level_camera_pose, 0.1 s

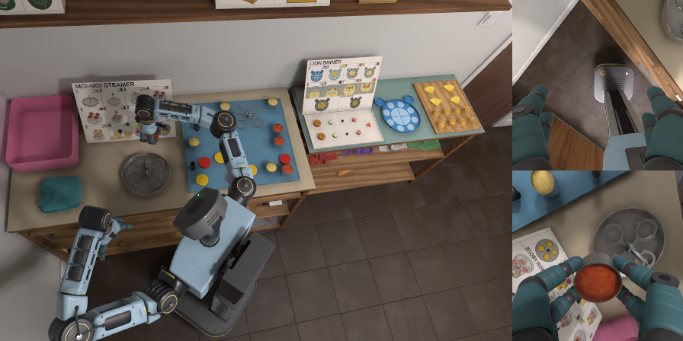R -260 1384 804, 1 100 0, -24 0 -97, 33, tips 19 -24 130, 19 25 131, -19 25 131, -19 -25 131. L -320 1259 320, 0 100 0, 55 0 84, 112, tips 19 66 131, 19 -66 131, -19 -66 131, -19 66 131. Base. Camera 1607, 12 89 43, 99 -14 0
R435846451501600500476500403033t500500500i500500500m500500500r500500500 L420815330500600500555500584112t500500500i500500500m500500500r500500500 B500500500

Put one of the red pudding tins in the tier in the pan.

R420846444500600501475501403019t499514496i500478493m500478493r500522493
